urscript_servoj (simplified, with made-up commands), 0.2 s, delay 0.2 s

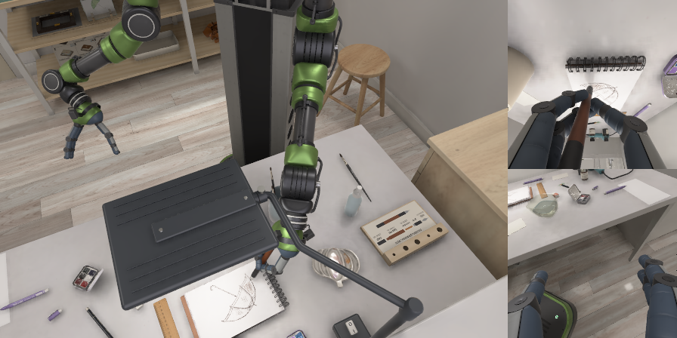R joints 58 1 65 43 -110 -14, 380 -370 94, 66 35 -67, 45 -89 -3, 126, tips 0 -75 146, 12 74 147, -12 74 147. L joints 13 -7 80 2 -20 -141, 523 261 90, 40 -35 -85, 73 68 7, 0, tips 0 4 145, 12 -14 147, -12 0 144. Torso joints 797. Base. Camera 829 384 922, -55 -25 -80, -38 93 -3
right: servoj([1.0072, 0.0202, 1.1319, 0.7432, -1.9218, -0.2391])
right: rq_move(0)
right: set_thumb([0.000, -0.075, 0.146])
right: set_index([0.012, 0.074, 0.147])
right: set_middle([-0.012, 0.074, 0.147])
left: servoj([0.2279, -0.1185, 1.3885, 0.0282, -0.3505, -2.4547])
left: rq_move(255)
left: set_thumb([0.000, 0.004, 0.145])
left: set_index([0.012, -0.014, 0.147])
left: set_middle([-0.012, 0.000, 0.144])
set_torso([0.797])
set_base([0.000, 0.000, 0.0000])

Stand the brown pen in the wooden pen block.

left: servoj([0.1802, -0.0834, 1.3608, -0.0823, -0.3607, -2.3244])
left: rq_move(254)
left: set_thumb([0.000, -0.003, 0.141])
left: set_index([0.012, -0.004, 0.143])
left: set_middle([-0.012, 0.002, 0.143])
